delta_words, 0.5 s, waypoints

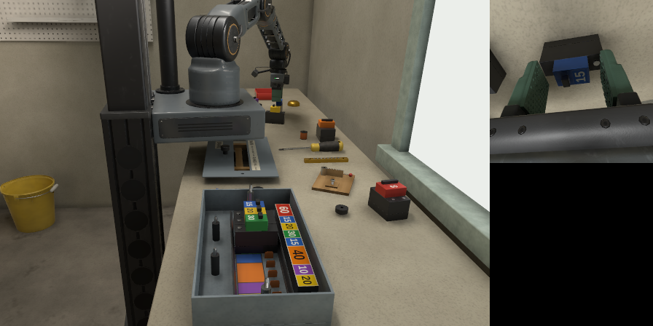R 140 328 1598, 0 100 0, 16 0 99, 58. Base. Camera 404, 0 37 93, 100 -1 0

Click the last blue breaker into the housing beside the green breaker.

R right 1 down 18 near 1 cw 1 close 58 B500500500
